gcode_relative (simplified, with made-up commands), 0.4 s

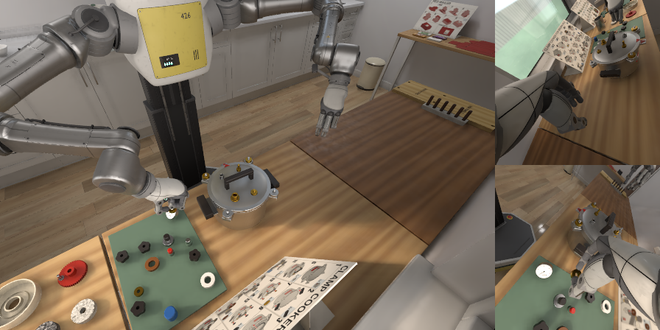R 519 -274 126, -1 -14 -99, 8 99 -14, 7, tips 17 35 123, 18 68 124, 7 48 69, -11 46 61. L 603 270 232, 0 0 -100, -57 82 0, 32, tips 15 -27 135, 26 -74 136, 7 -75 136, -11 -43 71. Base. Camera 956 -342 703, -55 44 -71, 61 79 2

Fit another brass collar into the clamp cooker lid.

T1 G91 G1 X37.5 Y77.0 Z41.8 A-1.0 B0.4 C-0.6 S0.0
T1 M100 (middle) 0.0 0.2 -1.0
T2 G91 G1 X0.0 Y0.0 Z0.0 A0.0 B0.0 C0.0 S31.6
